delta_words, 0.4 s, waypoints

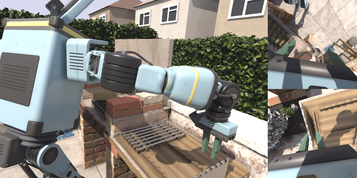R 267 330 467, -1 100 0, -51 -1 86, 25. L -563 106 1219, 0 100 0, -91 0 41, 110. Base. Camera 506, 1 26 97, 100 -5 0

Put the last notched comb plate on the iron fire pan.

R right 7 down 21 near 16 tipright 1 L right 0
